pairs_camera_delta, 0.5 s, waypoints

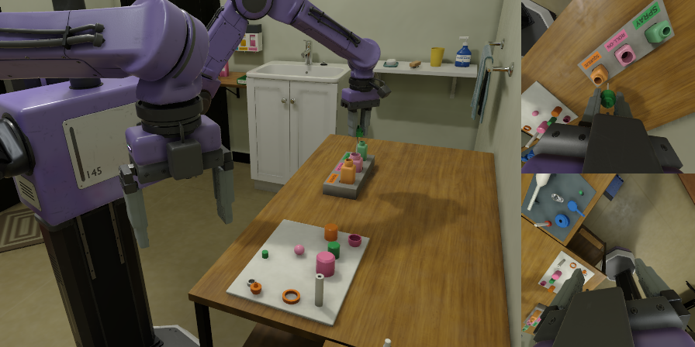R -92 59 506, 3 90 43, -89 22 -40, 94. L 278 -121 1190, 3 91 42, 95 -15 27, 27. Base. Camera 595, -3 -90 -43

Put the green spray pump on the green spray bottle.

R: position x=+0 y=+0 z=+0 | L: position x=+48 y=-62 z=+124 rotation rx=+0.0 ry=-20.8 rz=-9.8 grip=-5 | base forward=+0 left=+0 turn_left=+0.0
